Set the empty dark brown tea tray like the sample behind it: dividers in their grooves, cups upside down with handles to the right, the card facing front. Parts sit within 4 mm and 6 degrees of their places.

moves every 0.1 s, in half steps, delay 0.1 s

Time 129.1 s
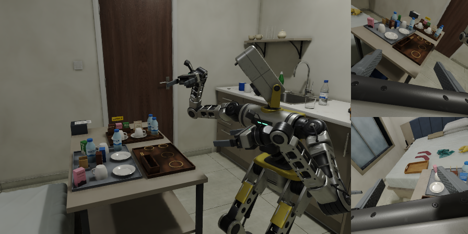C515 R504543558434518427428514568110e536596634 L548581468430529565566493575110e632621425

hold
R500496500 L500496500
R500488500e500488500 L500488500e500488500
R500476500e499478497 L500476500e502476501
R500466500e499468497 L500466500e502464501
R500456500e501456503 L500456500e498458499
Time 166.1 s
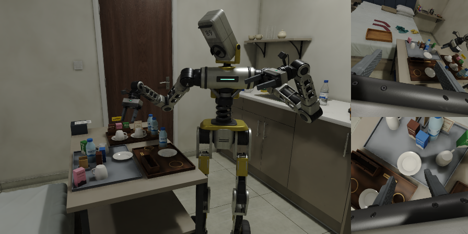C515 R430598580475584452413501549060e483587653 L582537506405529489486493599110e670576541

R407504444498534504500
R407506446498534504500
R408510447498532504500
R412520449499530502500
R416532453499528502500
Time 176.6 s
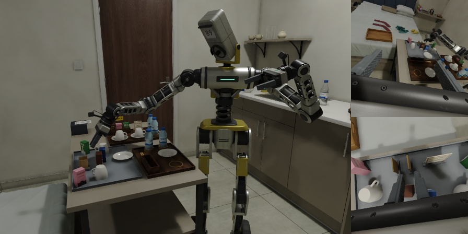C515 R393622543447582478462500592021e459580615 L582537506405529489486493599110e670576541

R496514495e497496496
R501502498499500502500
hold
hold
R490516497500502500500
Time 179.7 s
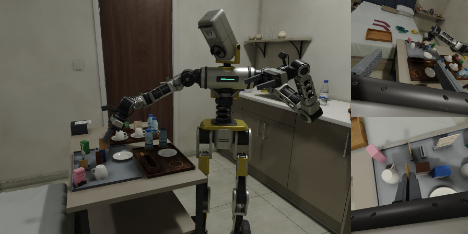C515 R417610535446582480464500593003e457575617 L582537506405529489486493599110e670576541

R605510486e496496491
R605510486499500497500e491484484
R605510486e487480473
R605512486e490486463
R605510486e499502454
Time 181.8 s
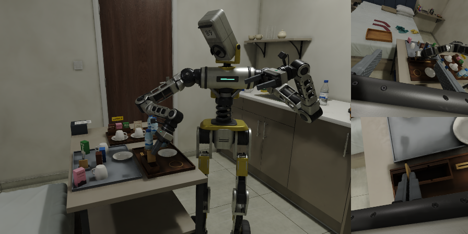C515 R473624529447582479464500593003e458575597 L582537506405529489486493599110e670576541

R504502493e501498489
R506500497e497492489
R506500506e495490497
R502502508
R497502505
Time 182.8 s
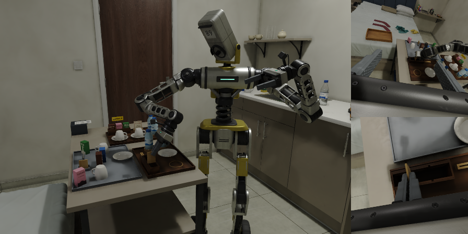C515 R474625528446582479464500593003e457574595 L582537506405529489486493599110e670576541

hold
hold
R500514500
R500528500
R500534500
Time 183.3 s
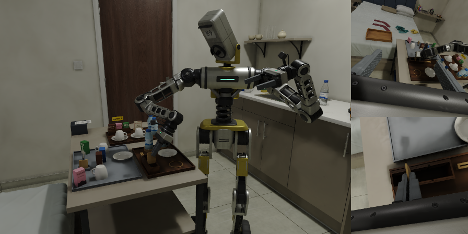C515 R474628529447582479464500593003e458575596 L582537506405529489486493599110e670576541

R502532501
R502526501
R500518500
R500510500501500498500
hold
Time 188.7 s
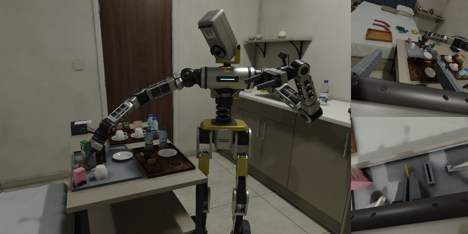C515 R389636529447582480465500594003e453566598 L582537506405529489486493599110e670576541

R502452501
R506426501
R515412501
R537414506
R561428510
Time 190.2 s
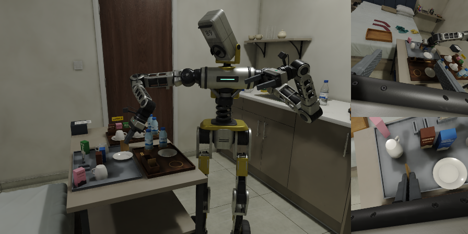C515 R446613537447582480465500594003e448549612 L582537506405529489486493599110e670576541

R601518515e510552469
R589528511e512560468
R563540509
R538544505
R517530502
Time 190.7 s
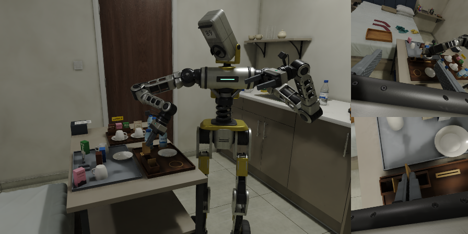C515 R468620540446582479464500593003e451563605 L582537506405529489486493599110e670576541

hold
R500500500
hold
hold
R498504499
R496506500
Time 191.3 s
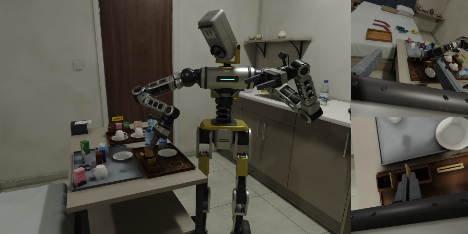C515 R469623541447582479464500593003e452564605 L582537506405529489486493599110e670576541

R497508501
R497510501
R499508502
R497506501
R500502496
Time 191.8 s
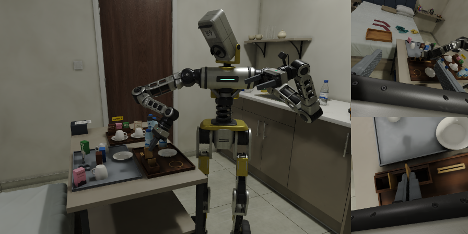C515 R469625541447582479464500593003e452564605 L582537506405529489486493599110e670576541

R502502492
R505500498
R505500507
R502500508
R497502505
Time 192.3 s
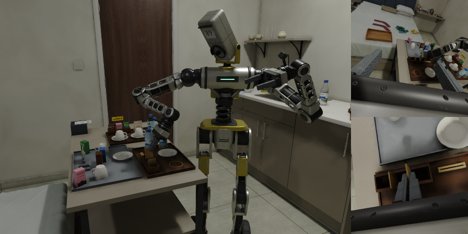C515 R469625541447582479464500593003e452565605 L582537506405529489486493599110e670576541

R495502497
R495502493
R498504495
R500506500
R501506503
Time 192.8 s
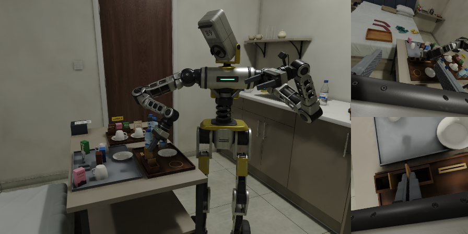C515 R469625540447582479464500593003e452565605 L582537506405529489486493599110e670576541

hold
hold
hold
R500512500
R500526500
R500532500
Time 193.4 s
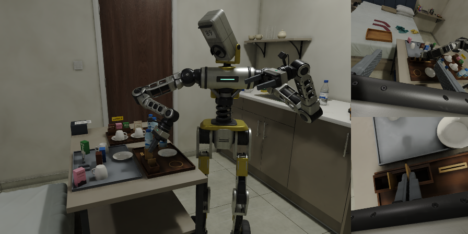C515 R469627540447582479464500593003e452566605 L582537506405529489486493599110e670576541

R500532500
R502526501
R501520503
R499510502
hold
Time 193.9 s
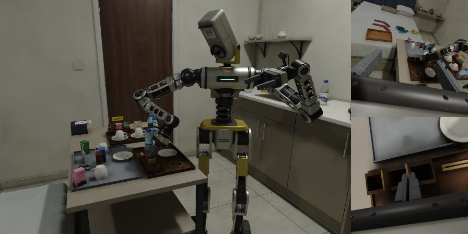C515 R469634540446582479464500593003e454569605 L582537506405529489486493599110e670576541

hold
R499502502500500500517
hold
hold
hold
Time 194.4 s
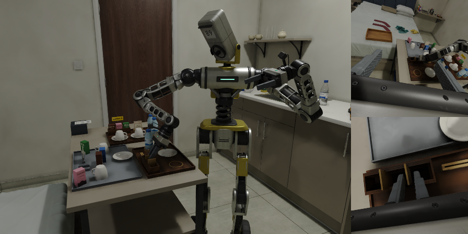C515 R469635541446582479464500593020e454569605 L582537506405529489486493599110e670576541

hold
hold
R513474505
R524448510
R511426517501500498500
R488422527503500495531
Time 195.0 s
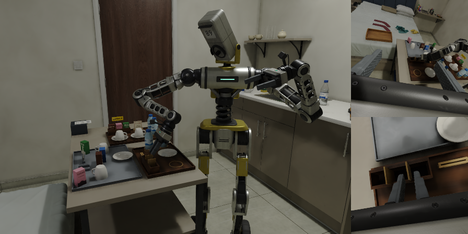C515 R472625543447582479464500593020e452565606 L583537506405529489486493599110e670576541

R459446548505500491500
R437480568505500487540
R426498576506500485540
R425504578506500485540e516352551
R426512576505500487520e525382543
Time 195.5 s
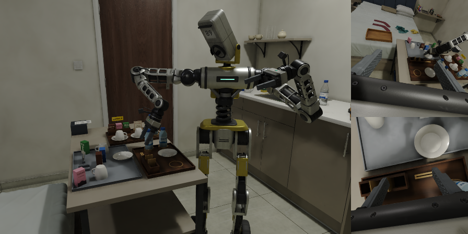C515 R456619560457588483464500593101e449528620 L582537506405529489486493599110e670576541

R431524570504500488500e524418524
R453542550505500491500
R476552524
R493536510
R499514502
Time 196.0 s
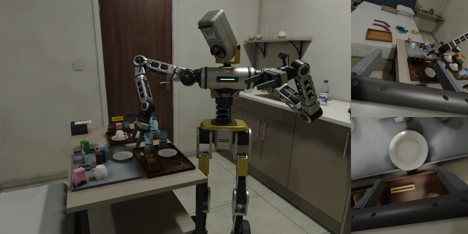C515 R445628571462591485464500593110e451521622 L582537506405529489486492599110e670576541

hold
hold
R490522497
R478546495
R472560492
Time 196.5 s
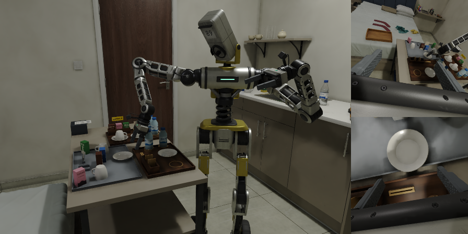C515 R443631571462591485464500593110e451523622 L583537506405529489486493599110e670576541

R471558491
R469546490
R467532489
R470516489
R474506489
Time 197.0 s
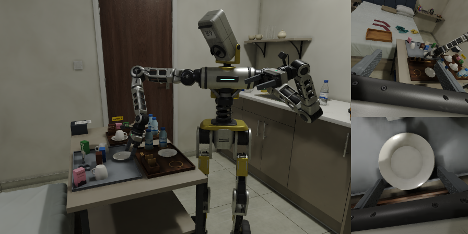C515 R435644568462591485464500593110e448535619 L582537506405529489486493599110e670576541

R486500492
hold
hold
R500500500500500500494
hold
hold
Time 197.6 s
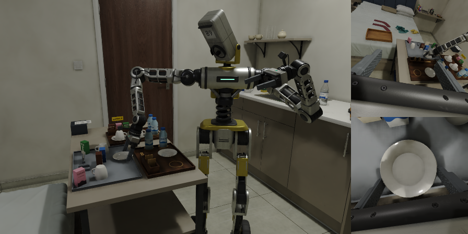C515 R432644567462591485464500593107e448536619 L582537506405529489486493599110e670576541

hold
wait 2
R503474499500498500500
R508446498500494500500
R523428492500482500500
R539428487500470500500
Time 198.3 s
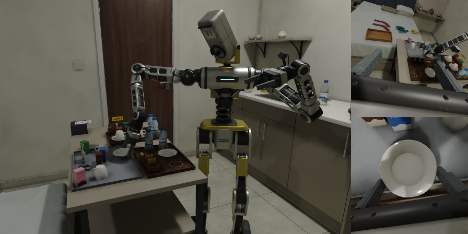C515 R434637567463591484461500592107e449532620 L582537506405529489486493599110e670576541

R550446483500464500500
R555466482500462500500
R556480480500462500500
R557484478498462499500
R558486481498462499500
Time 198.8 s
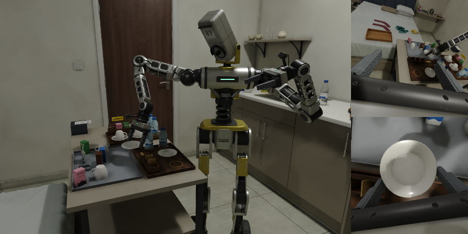C515 R448625562470591472432500573107e451521622 L582537506405529489486493599110e670576541

R558486481500462500500
R560490482500462500500
R560492480500462500500
R560492480500462500500
R558494481500462500500
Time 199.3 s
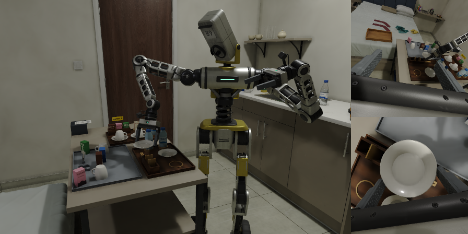C515 R465622556483591463409500541107e451521621 L582537506405529489486493599110e670576541

R560496482498462499500e496510486
R561498483498462499500e495512484
R561500483500462500500e493524487
R561502483500462500500
R561502483500462500500
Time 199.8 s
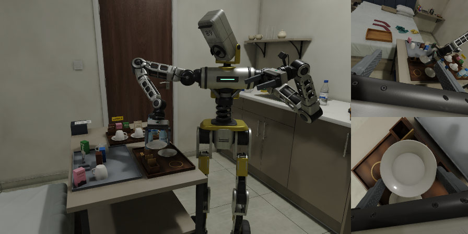C515 R480622551496591459400500509107e450524618 L582537506405529489486493599110e670576541

R561504483498462499500
R561508483498462499500
R560514485500462500500
R552536487500468500500
R541560490500474500500
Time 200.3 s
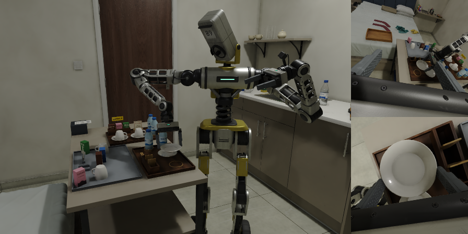C515 R498626547512591461404501472107e448544616 L582537506405529489486493599110e670576541

R526566494500484500500
R514556496498492499500
R504534500
hold
hold
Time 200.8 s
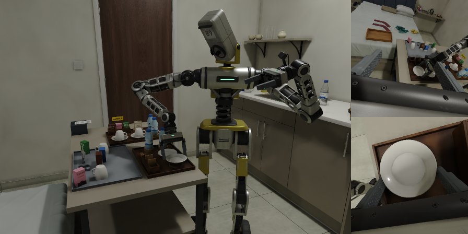C515 R502638546516591462407501464107e450557615 L582537506405529489486493599110e670576541

hold
hold
R498512499
R497524496
R499526497
R500520500
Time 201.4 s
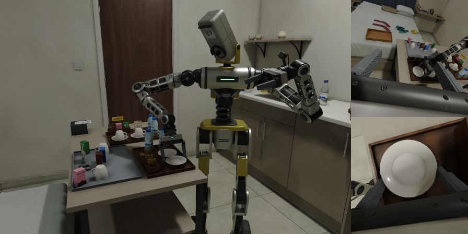C515 R501642545515591462407501464107e451560615 L582537506405529489486493599110e670576541

R502510501499500502500
hold
hold
R500500500500500500503
hold
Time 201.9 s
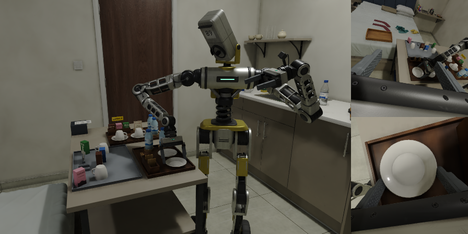C515 R502644546515591461407500464107e451562616 L582537506405529489486493599110e670576541

hold
hold
R491484520
R481462540
R468440539500506500500
R455428530498512499500
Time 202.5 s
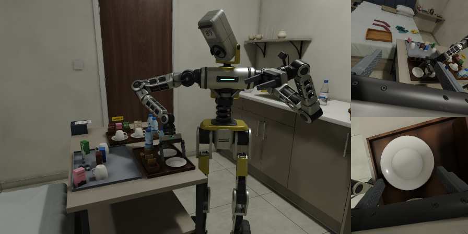C515 R500640550515591461407500464110e449553617 L582537506405529489486493599110e670576541

R432434525496518498500
R413448526497522496500e521364511
R401462529496524498500e526402536
R395470530496524500491e527436551
R395476532496524500500e526454550
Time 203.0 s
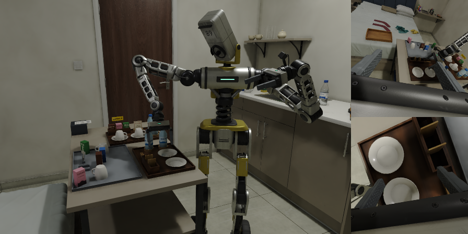C515 R477623558508590456401500483110e453515622 L582537506405529489486492599110e670576541

R393480531496526500481e524462536
R393482531497526501500e522466518
R394482530497524501490
R394484530496524500500
R393486531496526500489
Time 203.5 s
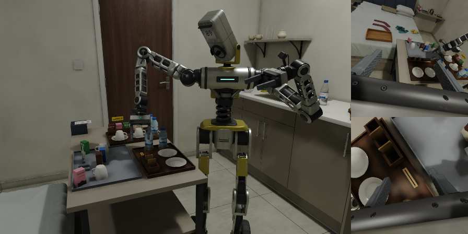C515 R451618566498588452400500504081e458507627 L582537506405529489486493599110e670577541

R393488531497526501500
R392488533496524503492e498498487
R393488531495524502500e493508492
R393490531495526502500e490512488
R392492533496526503500e487518482
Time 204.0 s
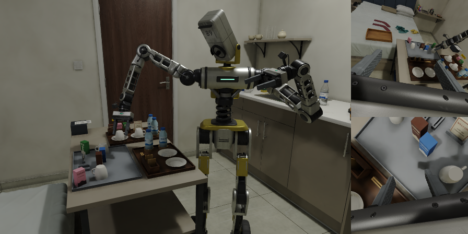C515 R419614576485585450405501530062e457505622 L582537506405529489486493599110e670576541

R392492533496526503500e485524481
R392492533496526503500e483530482
R392494533496526503500e480538482
R395506532496524503500e478552486
R400520531498522504500
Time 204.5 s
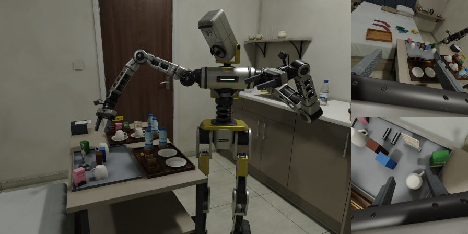C515 R392612584473583452413501550062e454512617 L582537506405529489486493599110e670576541

R421534526498518504500
R446540517498512504500
R473528508499506502500
R492510502
hold
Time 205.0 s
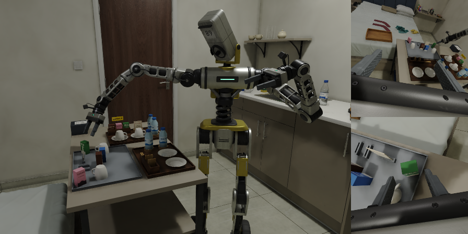C515 R374619590466582454421501561062e449529616 L582537506405529489486493599110e670576541

hold
hold
hold
R500500500e498500490
Re498500483
Re500498479
